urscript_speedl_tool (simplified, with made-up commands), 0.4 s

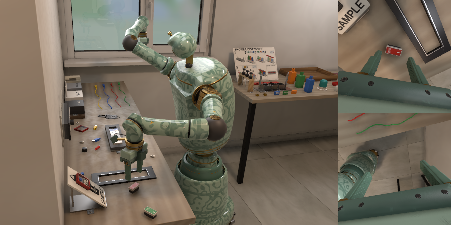R -160 493 2078, 0 100 0, -29 0 96, 110. L -101 710 1020, -1 100 0, 54 0 84, 59. Base. Camera 789, 2 40 92, 100 -5 0

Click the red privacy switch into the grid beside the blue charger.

right: speedl(in_tool([0.000, 0.000, 0.000, 0.00, 0.00, 0.00]), a=5)
right: rq_move(0)
left: speedl(in_tool([-0.015, -0.014, 0.001, 0.01, 0.00, -0.02]), a=5)
left: rq_move(119)
set_base([0.000, 0.000, 0.000])
